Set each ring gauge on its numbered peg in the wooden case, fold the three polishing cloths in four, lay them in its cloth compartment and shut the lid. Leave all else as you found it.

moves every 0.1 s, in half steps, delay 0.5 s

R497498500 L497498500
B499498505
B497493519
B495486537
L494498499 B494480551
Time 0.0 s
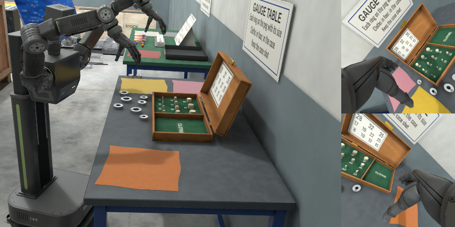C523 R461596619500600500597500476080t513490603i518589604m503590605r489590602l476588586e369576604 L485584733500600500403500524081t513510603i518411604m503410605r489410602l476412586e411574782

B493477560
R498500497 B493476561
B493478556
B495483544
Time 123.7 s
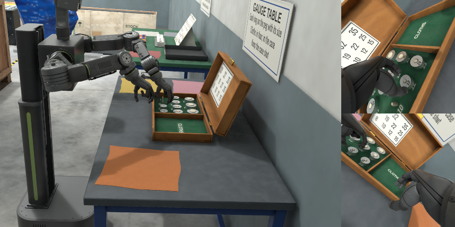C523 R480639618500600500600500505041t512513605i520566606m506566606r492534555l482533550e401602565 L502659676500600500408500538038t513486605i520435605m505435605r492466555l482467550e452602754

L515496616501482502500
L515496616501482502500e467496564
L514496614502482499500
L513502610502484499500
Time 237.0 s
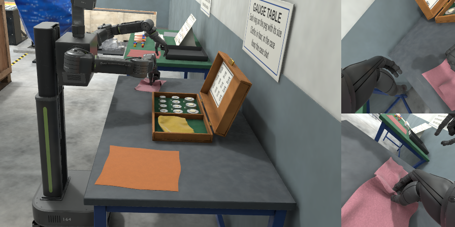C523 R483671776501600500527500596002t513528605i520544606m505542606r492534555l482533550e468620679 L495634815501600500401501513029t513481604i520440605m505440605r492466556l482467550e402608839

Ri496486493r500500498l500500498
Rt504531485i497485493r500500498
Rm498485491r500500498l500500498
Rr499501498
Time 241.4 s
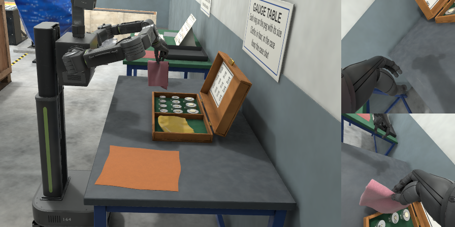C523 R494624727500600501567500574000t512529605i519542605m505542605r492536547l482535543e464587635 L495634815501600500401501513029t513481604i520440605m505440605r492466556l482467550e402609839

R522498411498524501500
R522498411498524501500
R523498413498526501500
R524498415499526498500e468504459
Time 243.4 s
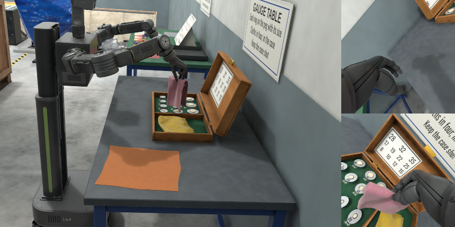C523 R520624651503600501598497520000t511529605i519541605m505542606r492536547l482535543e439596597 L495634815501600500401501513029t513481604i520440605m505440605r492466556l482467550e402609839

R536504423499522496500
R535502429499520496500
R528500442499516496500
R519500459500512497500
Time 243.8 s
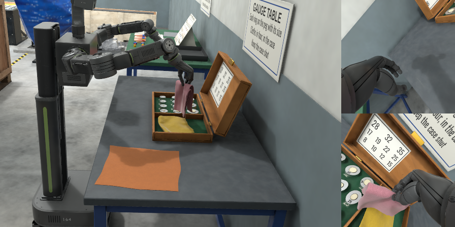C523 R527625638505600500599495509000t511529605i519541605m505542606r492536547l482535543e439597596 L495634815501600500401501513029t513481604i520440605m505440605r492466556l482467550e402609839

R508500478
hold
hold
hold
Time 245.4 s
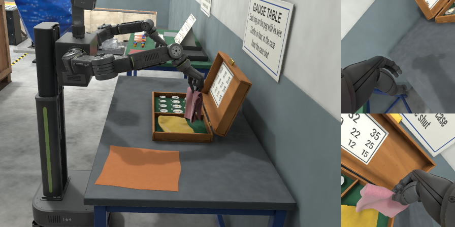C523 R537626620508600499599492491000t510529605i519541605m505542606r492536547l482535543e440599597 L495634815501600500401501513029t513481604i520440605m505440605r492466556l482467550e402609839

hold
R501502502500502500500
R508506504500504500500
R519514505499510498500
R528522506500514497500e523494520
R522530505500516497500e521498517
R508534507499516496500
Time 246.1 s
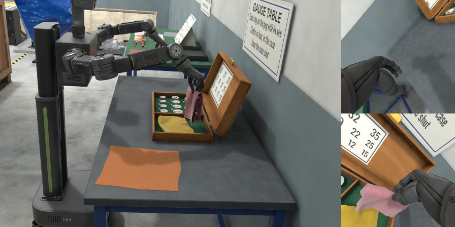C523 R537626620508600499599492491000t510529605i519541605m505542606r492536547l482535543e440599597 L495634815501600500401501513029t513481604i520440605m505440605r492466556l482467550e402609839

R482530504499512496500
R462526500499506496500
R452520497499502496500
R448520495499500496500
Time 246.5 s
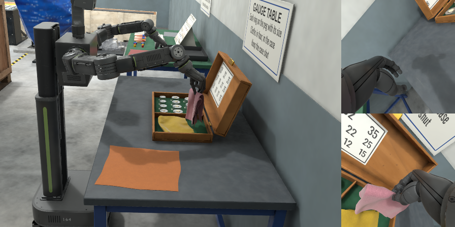C523 R540628621508600499599492486000t510529605i519541605m505542606r492536547l482535543e443599599 L495634815501600500401501513029t513481604i520440605m505440605r492466556l482467550e402609839

R448522498499500496500
R448526498499500496500
R450526498501500494500m498484490
R452528497501500494500
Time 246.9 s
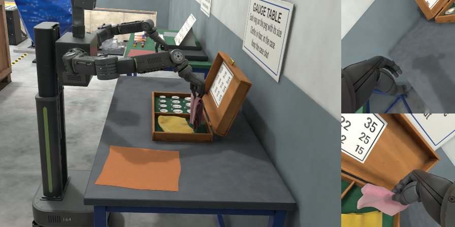C523 R539634621511599498597489479000t510529605i519541605m505542606r492536547l482535543e441600598 L495634815501600500401501513029t513481604i520440605m505440605r492466556l482467550e402609839

R452528497499500496500
R452530497499500496500
R455532498499500496500
R458536498499500496500
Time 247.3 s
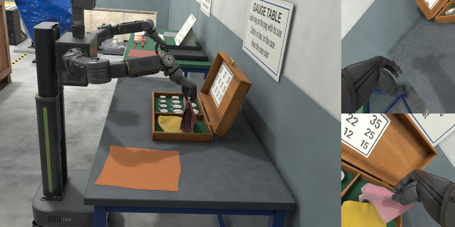C523 R530638621514599497597486479000t510529605i519541605m505542606r492536547l482535543e434603592 L495634815501600500401501513029t513481604i520440605m505440605r492466556l482467550e402609839

R458538498499500496500
R460538498499500496500
R460540498499500496500
R463542499499500496500
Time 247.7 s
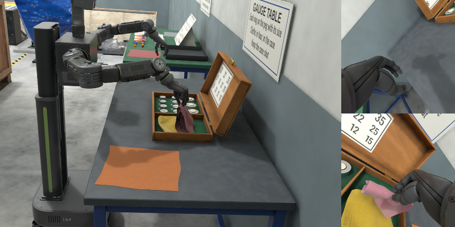C523 R522643621517598496596482478000t510529605i519541605m505542606r492536547l482535543e427606588 L495634815501600500401501513029t513481604i520440605m505440605r492466556l482467550e402609839

R466544499499500496500
R469544499499500496500
R470544498
R473542498500500497500
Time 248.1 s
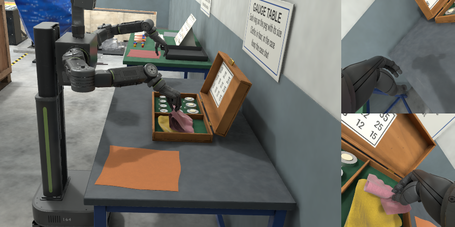C523 R515650620520598495595479479000t510529605i519541605m505542606r492536547l482535543e420609585 L495634815501600500401501513029t513481604i520440605m505440605r492466556l482467550e402609839

R479534499500500497500
R484524500
R492512499
hold
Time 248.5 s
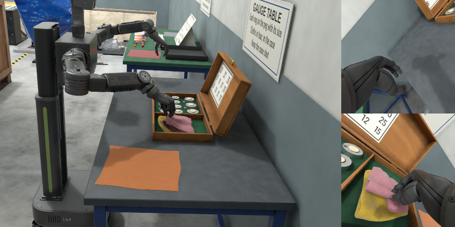C523 R509657620523597494595476479000t510529605i519541605m505542606r492536547l482535543e415612583 L495634815501600500401501513029t513481604i520440605m505440605r492466556l482467550e402609839

hold
R497500500499500498500
hold
hold
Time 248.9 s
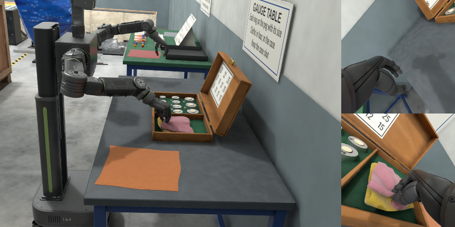C523 R506664620525597495594475479000t510529605i519540605m505542606r492536547l482535543e412614583 L495634815501600500401501513029t513481604i520440605m505440605r492466556l482467550e402609839

hold
hold
Rt506530486i497488494m498485491
Rt504518493i499498498m499496496r500499501l500500502
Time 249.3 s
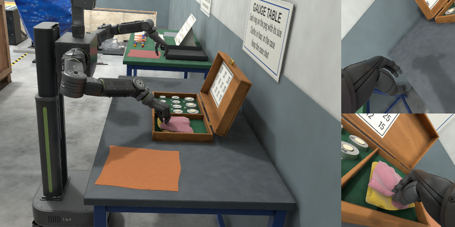C523 R505664620525597494594474479000t510529605i519540605m505542606r492536547l482535543e412614583 L495634815501600500401501513029t513481604i520440605m505440605r492466556l482467550e402608839

Rt503499499i501512501m500510499r500499504l500499503
Rt503490500i501516501m500515500r500498505l501498506
Rt502486500i501516500m500516500l500499503
Ri500511499
Rt500496500i500505500m500504500r500500502l500500501
hold
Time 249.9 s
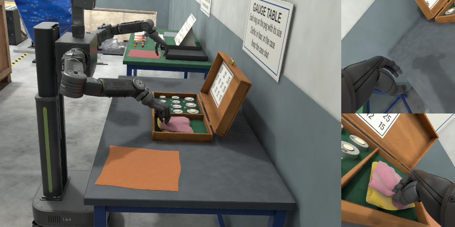C523 R505664620525597494594474479000t510530604i519542605m505544606r492536548l482535544e412614583 L495634815501600500401501513029t513481604i520440605m505440605r492466556l482467550e402609839

Rm500499500
Rr500500502l500500501
Rl500500501
hold
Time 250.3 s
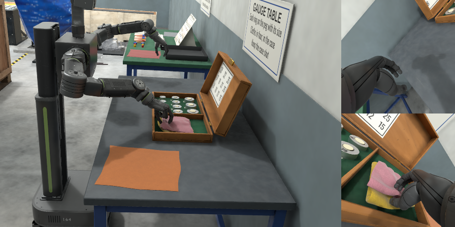C523 R505664620525597494594474479029t513518604i520559605m505560605r492534552l482533547e412614583 L495634815501600500401501513029t513481604i520440605m505440605r492466556l482467550e402609839

hold
R500490500
R499480498
R497462500
R497446500
R495436504502498503500
R493434508502498506500
R493436513502494516500
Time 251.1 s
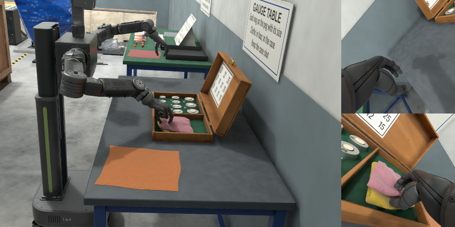C523 R505664620525597494594474479028t513519604i520560606m505560605r492534555l482533549e412614582 L495634815501600500401501513029t513481604i520440605m505440605r492466556l482467550e402609839

R492440516504492525500
R491442517506490531500
R489446519506490531500
R488456517504490525500e526474510
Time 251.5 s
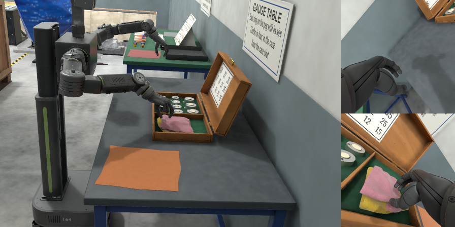C523 R505656620525597494594474479028t513519604i520560606m505560605r492534555l482533549e410613582 L495634815501600500401501513029t513481604i520440605m505440605r492466556l482467550e402609839

R491468515504492518500
R493482508
R495492504501498504500
R497498500
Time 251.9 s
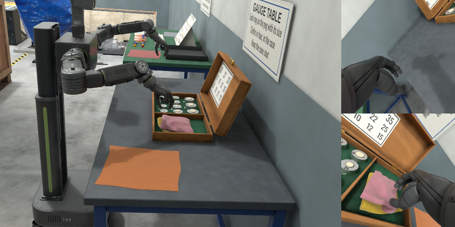C523 R503644623511599498598489483028t513519604i520560606m505560605r492534555l482533549e415609583 L495634815501600500401501513029t513481604i520440605m505440605r492466556l482467550e402609839

hold
hold
hold
hold
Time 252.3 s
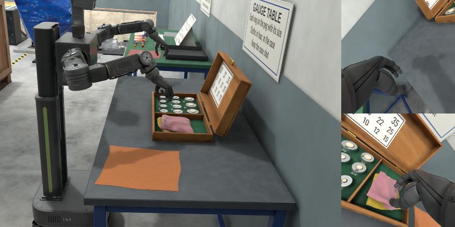C523 R502639625501600500599499487028t513519604i520560606m505560605r492534555l482533549e417607584 L495634815501600500401501513029t513481604i520440605m505440605r492466556l482467550e402609839

R499500498
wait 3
B500498500
B499494500
B499487500
B499479500
B498472500
B497466500
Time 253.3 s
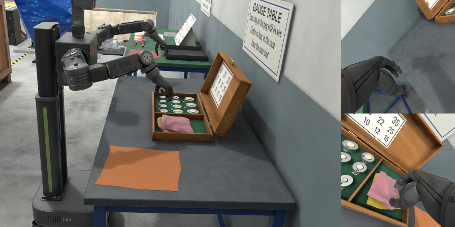C523 R502639625500600501599500487028t513519604i520560606m505560605r492534555l482533549e417607584 L495634815501600500401501513029t513481604i520440605m505440605r492466556l482467550e402609839

B497460500
B496454500
B496449500
B496444500
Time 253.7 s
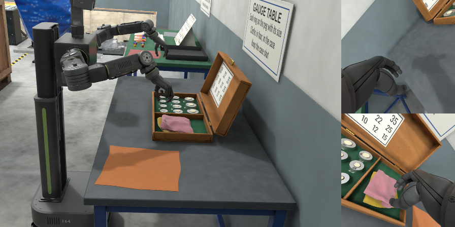C523 R502639619500600500599500487028t513519604i520560606m505560605r492534555l482533549e417607575 L495634808501600499401501513029t513481604i520440605m505440605r492466556l482467550e402609830

B495440500
B495436500
B495433499
B494431499
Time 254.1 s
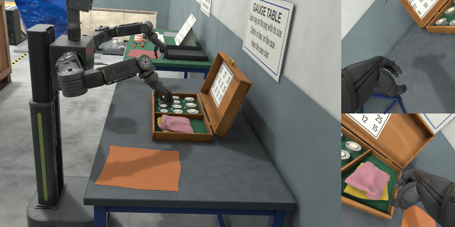C523 R501639603500600500599500487028t513519604i520560606m505560605r492534555l482533549e416607562 L494634793501600499401501513029t513481604i520440605m505440605r492466556l482467550e401609816

B494430500
B494429500
B494428500
B495429500
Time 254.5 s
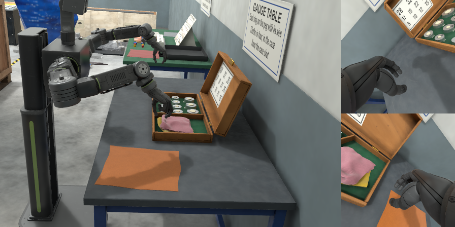C523 R500639577500600500599500487028t513519604i520560606m505560605r492534555l482533549e415607536 L493634766501600500401501513029t513481604i520440605m505440605r492466556l482467550e400609790

B495430500
B495432500
B495435500
B495439500
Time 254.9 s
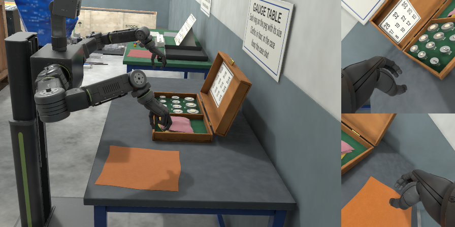C523 R499639546500600501599500487028t513519604i520560606m505560605r492534555l482533549e414607505 L492634735501600500401501513029t513481604i520440605m505440605r492466556l482467550e399609759

B495442500
B496447500
R498498501 B496452500
B496457499
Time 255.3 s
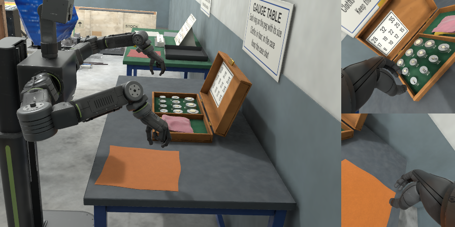C523 R498640515500600501599500487028t513519604i520560606m505560605r492534555l482533549e413607474 L491634704501600500401501513029t513481604i520440605m505440605r492466556l482467550e398609728

B497463500
B498470500
B498477500
B499484500
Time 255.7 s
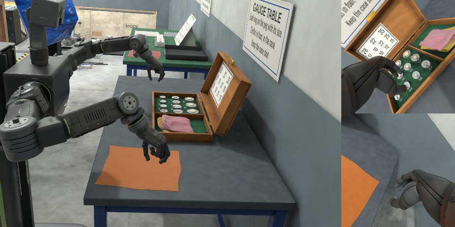C523 R497639489500600501599500487028t513519604i520560606m505560605r492534555l482533549e412607448 L490634678501600500401501513029t513481604i520440605m505440605r492466556l482467550e397609703

B499491500
hold
hold
hold
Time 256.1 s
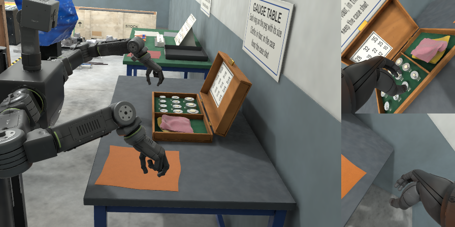C523 R496640472500600501599500487028t513519604i520560606m505560605r492534555l482533549e411607432 L489634662501600500401501513029t513481604i520440605m505440605r492466556l482467550e396609686

hold
hold
R495500504t500498500i500502500m500502500 L498500484t500502500i500498500m500498500
R493502513t500496500i500504500m500504500 L496502470t500504500i500496500m500496500
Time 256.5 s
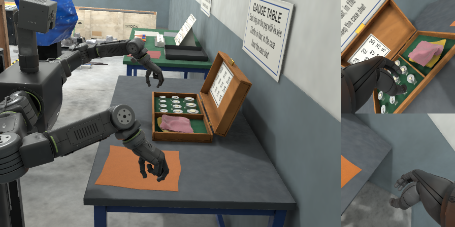C523 R496640467500600501599500487028t513519604i520560606m505560605r492534555l482533549e411607427 L489634657501600500401501513029t513481604i520440605m505440605r492466556l482467550e396609682

R490504529500498500500 L497504441500498500500i500497500
R487506538500496500500 L497506418
R483508546 L496510398500496500500
R483508549500496500500 L496510388
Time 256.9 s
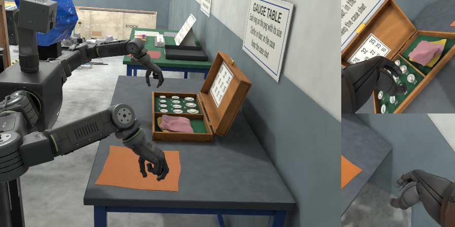C523 R496639468500600501599500487028t513519604i520560606m505560605r492534555l482533549e411607427 L489634658501600500401501513029t513481604i520440605m505440605r492466556l482467550e396609682

R483508552500496500500 L496510386
R483508552500496500500 L496510386500498500500
R483508552500496500500 L496510386500496500500e567476475
R481508553500496500500 L496510386e572478471
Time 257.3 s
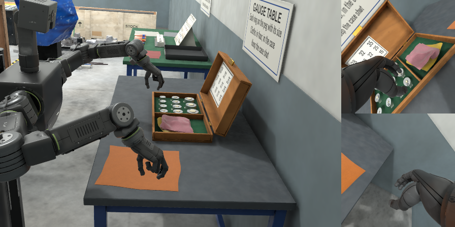C523 R494640472500600500599500488036t513515604i520564606m505563605r492534555l482533549e412606427 L489635649501600500401501512036t513485604i520437605m505437605r492466556l482467550e398608681

R481508553500496500500 L496510386500496500500e578476464
R481508553500496500500 L495512384e581470457
R483512552501496502500 L495512384498498501500e579454448
R484514551501494502500 L496510386497498500500e576438435
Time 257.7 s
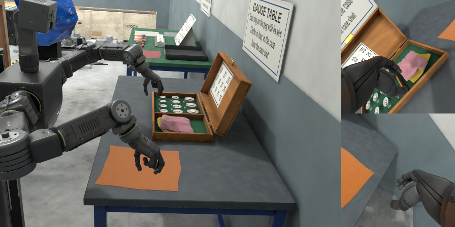C523 R491642482500600500600500490036t513515604i520564606m505564605r492534555l482533549e416605429 L489637627500600501401500510036t513485604i520437605m505436605r492466556l482467550e410605678

R483520549e528486516 L495508387499496498500e572422423
R482526545e526482517 L495510387500496500500e570422414
R484534538e525488516 L496514388500496500500e565426402
R488540533 L496522391e564448401
